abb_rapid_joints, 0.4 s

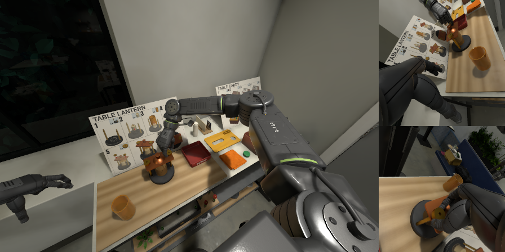R joints 94 40 -106 85 132 -72 -89, 487 -136 136, 0 0 -100, -54 84 0, 13, tips 14 22 104, 13 57 105, 6 38 53, -9 36 47, -18 35 43. L joints 119 76 -120 121 107 -50 -20, 439 235 206, 0 0 -100, -53 85 0, 81, tips 13 11 103, 20 -89 104, 5 -90 105, -9 -34 55, -18 -33 50. Torso joints 771. Base. Camera 128 -41 592, 67 -37 -64, -49 -87 0
T_ROB_R: MoveAbsJ [94.0,40.2,-106.5,85.2,132.3,-72.2,-89.2], vmax, fine, tool0;
T_ROB_R: g_MoveTo 12.7;
T_ROB_R: Set_thumb [13.6,22.0,104.4];
T_ROB_R: Set_index [12.8,56.8,104.9];
T_ROB_R: Set_middle [5.5,37.8,53.0];
T_ROB_R: Set_ring [-8.6,36.0,47.1];
T_ROB_R: Set_little [-18.2,34.6,42.9];
T_ROB_L: MoveAbsJ [119.1,75.8,-120.1,121.1,106.8,-49.5,-19.8], vmax, fine, tool0;
T_ROB_L: g_MoveTo 80.6;
T_ROB_L: Set_thumb [12.7,10.6,103.2];
T_ROB_L: Set_index [19.9,-88.9,104.3];
T_ROB_L: Set_middle [5.3,-89.5,105.2];
T_ROB_L: Set_ring [-8.6,-33.6,55.4];
T_ROB_L: Set_little [-18.2,-33.0,50.4];
Set_torso [771.3];
Set_base [0.0,0.0,0.0];

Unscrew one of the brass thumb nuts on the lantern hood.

T_ROB_R: MoveAbsJ [106.2,50.8,-121.4,107.5,113.6,-35.3,-31.2], vmax, fine, tool0;
T_ROB_R: g_MoveTo 15.9;
T_ROB_R: Set_thumb [13.9,20.2,104.5];
T_ROB_R: Set_index [12.7,60.1,105.0];
T_ROB_R: Set_middle [5.5,37.0,53.7];
T_ROB_R: Set_ring [-8.9,35.3,47.7];
T_ROB_R: Set_little [-17.6,34.2,43.3];
T_ROB_L: MoveAbsJ [119.2,75.8,-120.0,121.1,106.8,-49.6,-19.8], vmax, fine, tool0;
T_ROB_L: Set_thumb [12.7,10.3,103.3];
T_ROB_L: Set_middle [4.8,-89.6,105.2];
T_ROB_L: Set_ring [-8.7,-34.0,55.4];
T_ROB_L: Set_little [-17.9,-33.0,50.4];
Set_base [-0.1,-0.1,0.0];
